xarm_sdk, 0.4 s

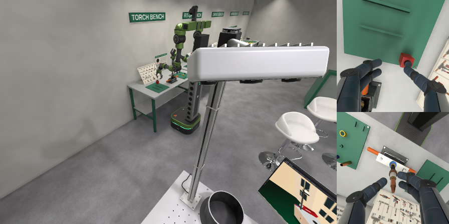R 423 -105 1094, 0 0 -100, -54 84 0, 22, tips 0 -21 145, 12 18 147, -12 19 146. L 508 163 913, -1 -1 -100, 99 14 -1, 47, tips 0 32 146, 12 -32 146, -12 -31 146. Base. Camera -1060 1831 1866, 51 -63 -59, -77 -64 1
right.set_servo_cartesian([423.1, -105.5, 1094.0, 180.0, 0.0, -147.3])
right.set_gripper_position(150)
right.move_thumb(0.0, -20.9, 145.3)
right.move_index(11.5, 17.6, 146.7)
right.move_middle(-11.5, 19.3, 146.4)
left.set_servo_cartesian([508.4, 162.8, 912.7, -179.7, 0.3, 97.9])
left.set_gripper_position(315)
left.move_thumb(0.0, 32.4, 145.5)
left.move_index(11.5, -31.5, 146.5)
left.move_middle(-11.5, -31.5, 146.1)
base.move(0.0, 0.0, 0.0)

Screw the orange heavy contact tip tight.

right.set_servo_cartesian([424.4, -106.9, 1093.4, 179.9, -0.1, -128.8])
right.set_gripper_position(123)
right.move_thumb(0.0, -17.4, 144.7)
right.move_index(11.5, 16.7, 145.9)
right.move_middle(-11.5, 16.8, 145.9)
left.set_servo_cartesian([508.5, 162.9, 912.6, -179.7, 0.3, 97.9])
left.move_thumb(0.0, 32.1, 144.8)
left.move_index(11.5, -31.3, 146.5)
left.move_middle(-11.5, -31.3, 146.1)
base.move(-0.1, -0.2, 0.0)
